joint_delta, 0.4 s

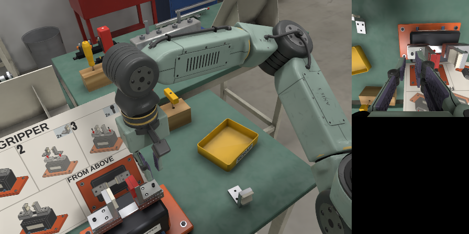R joints 34 114 -67 111 121 -101 95, 576 191 231, 1 0 -100, 18 98 0, 18. Torso joints 613. Base. Camera 247 363 697, 59 -45 -67, -66 -75 -8

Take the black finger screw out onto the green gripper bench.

R493474465531471529516500 B500500500
